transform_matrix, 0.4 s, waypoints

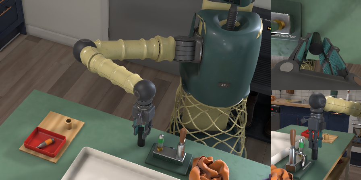R 632 -403 944, 0 0 -100, -48 -88 0, 30. Camera 1939 -402 2323, -75 -2 -66, -6 100 4
matrix: 0.879 -0.477 0.003 0.632 -0.477 -0.879 0.001 -0.403 0.002 -0.003 -1.000 0.944; gripper: 0.030

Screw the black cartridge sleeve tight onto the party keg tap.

matrix: 0.883 -0.470 0.002 0.632 -0.470 -0.883 0.001 -0.403 0.002 -0.002 -1.000 0.950; gripper: 0.000
